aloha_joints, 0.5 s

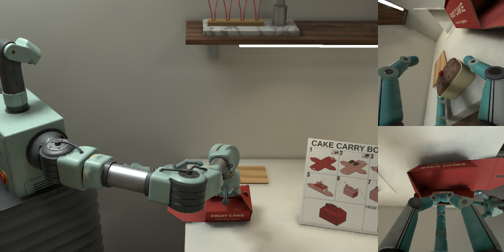R joints 91 64 -103 98 -104 57 92, 562 -339 127, 38 29 -88, -30 94 18, 0, tips 0 -7 146, 6 0 145, -9 5 147. L joints 33 7 -62 79 -43 -25 148, 608 -128 53, 81 -58 -7, -54 -68 -50, 100, tips 0 58 147, 50 -29 147, -51 -29 147. Torso joints 437. Base. Camera -366 -1282 1102, 55 68 -48, 78 -63 0
[0.567, 0.122, -1.086, 1.371, -0.745, -0.429, 2.575, 0.71, 0.000, 0.058, 0.147, 0.050, -0.029, 0.147, -0.051, -0.029, 0.147, 1.586, 1.119, -1.805, 1.707, -1.819, 0.993, 1.611, 0.00, 0.000, -0.007, 0.146, 0.006, 0.000, 0.145, -0.009, 0.005, 0.147, 0.437, 0.000, 0.000, 0.000]

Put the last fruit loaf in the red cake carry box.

[0.557, 0.098, -1.073, 1.369, -0.727, -0.485, 2.562, 0.71, 0.000, 0.058, 0.147, 0.050, -0.029, 0.147, -0.050, -0.029, 0.147, 1.659, 0.976, -1.872, 1.642, -1.910, 1.177, 1.645, 0.08, 0.000, 0.009, 0.137, -0.013, -0.008, 0.131, 0.014, -0.009, 0.130, 0.437, 0.000, 0.000, 0.000]
